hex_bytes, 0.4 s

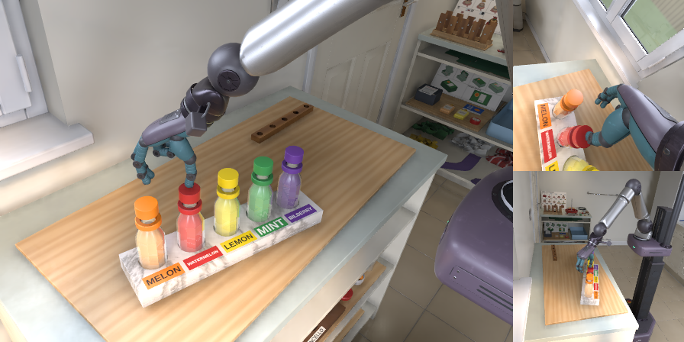R -125 453 566, 3 100 -1, -98 3 18, 59, tips 15 8 124, 23 82 125, 6 82 125, -10 40 66, -21 39 60. Base. Camera 1491, 4 60 80, 100 -7 0

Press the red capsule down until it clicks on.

8038245998008008003AE8037597FD800868800801876801800800800800800800800800800
